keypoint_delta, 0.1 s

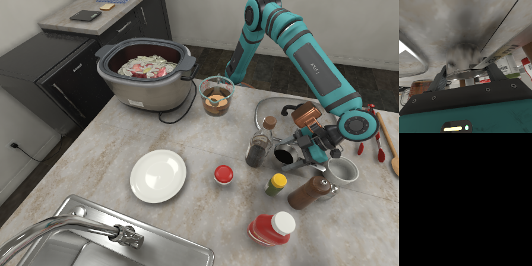R 257 578 292, -67 74 -1, 2 1 -100, 78. Camera 611, -5 82 57, 100 6 0

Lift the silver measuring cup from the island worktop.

R501482503500502490502501505
